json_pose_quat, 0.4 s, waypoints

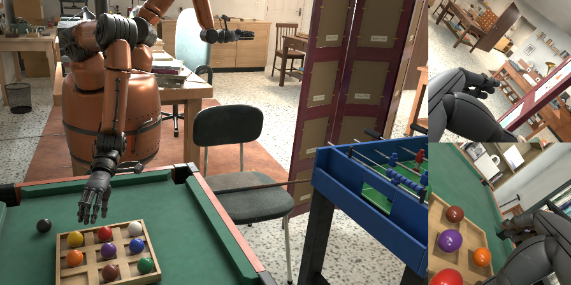R 429 -584 831, 17 -43 -89, 35 -82 46, 81, tips 12 -10 103, 18 89 104, 3 89 106, -11 90 102. L 386 569 1165, 96 26 2, 26 -96 8, 81, tips 13 10 103, 18 -89 104, 3 -89 105, -11 -90 102. Camera 982 -1156 1359, -37 84 -39, 91 42 5
{"right": {"position": [0.429, -0.584, 0.831], "rotation": [0.232, 0.952, 0.193, 0.044], "gripper": 0.081, "thumb": [0.012, -0.010, 0.103], "index": [0.018, 0.089, 0.104], "middle": [0.003, 0.089, 0.106], "ring": [-0.011, 0.090, 0.102]}, "left": {"position": [0.386, 0.569, 1.165], "rotation": [0.065, -0.689, -0.123, -0.712], "gripper": 0.081, "thumb": [0.013, 0.010, 0.103], "index": [0.018, -0.089, 0.104], "middle": [0.003, -0.089, 0.105], "ring": [-0.011, -0.090, 0.102]}}

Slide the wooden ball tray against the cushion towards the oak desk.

{"right": {"position": [0.430, -0.581, 0.810], "thumb": [0.013, -0.011, 0.103], "ring": [-0.011, 0.091, 0.102]}}
